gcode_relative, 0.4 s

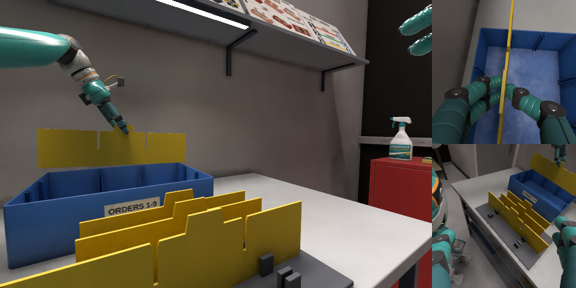R 377 -111 318, -3 85 -52, 97 16 20, 126, tips 0 -75 146, 12 74 147, -12 74 147. L 656 480 240, 47 -29 -83, -61 -79 -6, 0, tips 0 7 144, 12 -7 146, -12 -7 146. Base. Camera 194 30 236, 94 32 -7, 33 -95 0

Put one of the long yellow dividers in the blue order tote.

T2 G91 G1 X-0.9 Y-1.0 Z-10.6 A0.2 B0.1 C0.0 S0.0
